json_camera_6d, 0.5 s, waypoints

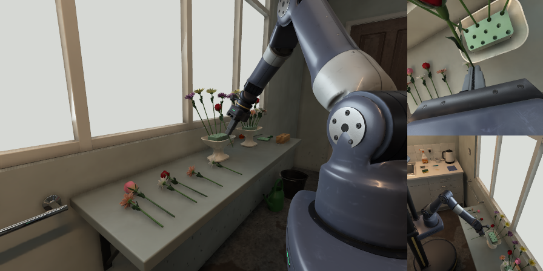R 114 -16 882, -42 83 36, 64 0 76, 3. Base. Camera 324, 0 -98 -21
{"arm": {"position": [0.114, -0.016, 0.882], "rotation": [-0.638, -0.555, 0.534, 0.645, -0.005, 0.764], "gripper": 0.003}, "base": [0.000, 0.000, 0.000]}

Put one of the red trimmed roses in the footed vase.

{"arm": {"position": [0.142, -0.085, 0.961], "rotation": [-0.378, -0.853, 0.359, 0.612, 0.060, 0.788], "gripper": 0.005}, "base": [0.000, 0.000, 0.000]}
